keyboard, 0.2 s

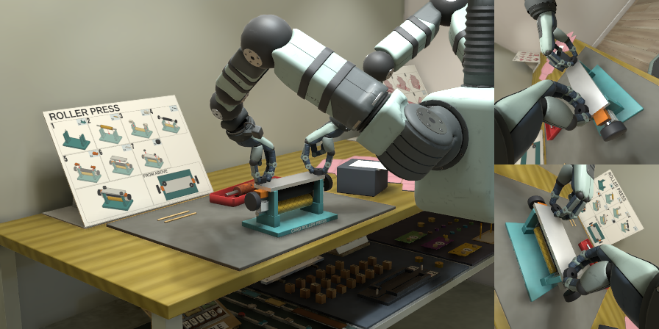R 162 362 1574, 0 100 0, -93 0 38, 18, tips 13 24 104, 20 54 105, 5 56 106, -9 35 49. L 28 364 1502, 0 100 -1, -66 -1 -75, 18, tips 14 -23 105, 20 -53 105, 5 -55 105, -8 -35 50. Base. Camera 493, 0 22 98, 100 2 0

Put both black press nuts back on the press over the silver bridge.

R> e22 x15 thumb 0 3 -2 index 0 -2 -1 middle 0 -2 -1 ring 0 0 -1 L> a1 s1 e23 x15 thumb 0 1 0 ring 0 0 -1
